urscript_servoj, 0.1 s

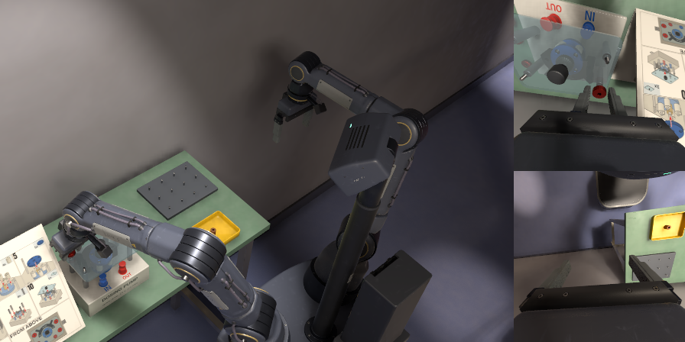R joints -27 6 -15 84 -18 95 11, 397 -243 256, 0 0 -100, 0 100 0, 110. L joints 33 10 13 88 -18 58 -10, 470 440 147, 31 4 -95, -13 99 0, 32. Torso joints 433. Base. Camera -464 889 1479, 46 -54 -71, -67 -73 12
servoj([-0.4697, 0.0995, -0.2627, 1.4645, -0.3182, 1.6525, 0.1945]) # right
rq_move(0) # right
servoj([0.5814, 0.1733, 0.2280, 1.5365, -0.3179, 1.0097, -0.1761]) # left
rq_move(180) # left
set_torso([0.433])
set_base([0.000, 0.000, 0.0000])

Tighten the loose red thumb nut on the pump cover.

servoj([-0.4696, 0.0984, -0.2628, 1.4672, -0.3183, 1.6507, 0.1946]) # right
servoj([0.5166, 0.1700, 0.1710, 1.5464, -0.3466, 1.0054, -0.0551]) # left
rq_move(164) # left
set_base([0.000, 0.000, -0.0002])
